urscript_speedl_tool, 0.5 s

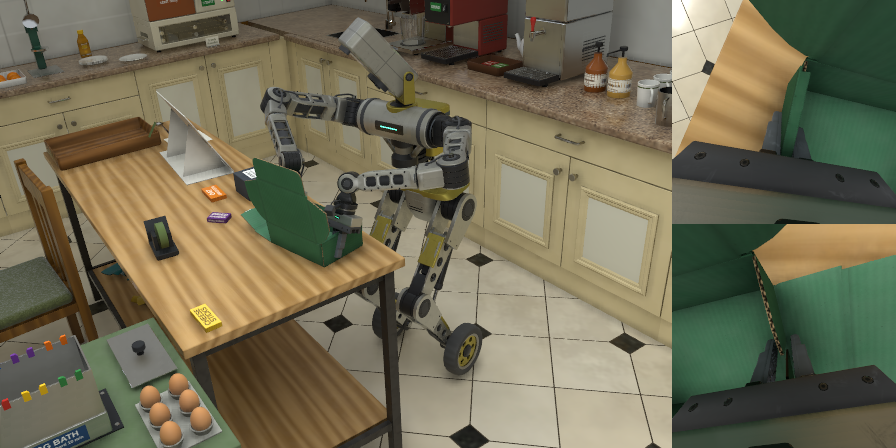R -225 953 1827, -12 98 -13, -71 1 70, 20. L -79 956 1642, -27 93 -27, -70 0 71, 9. Base. Camera 1781, -4 46 88, 100 8 0

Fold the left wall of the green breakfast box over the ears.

speedl(in_tool([0.000, 0.000, 0.006, -0.01, 0.00, 0.00]), a=5) # right
rq_move(254) # right
speedl(in_tool([0.000, 0.000, 0.000, 0.00, 0.00, 0.00]), a=5) # left
rq_move(238) # left
set_base([0.000, 0.000, 0.000])
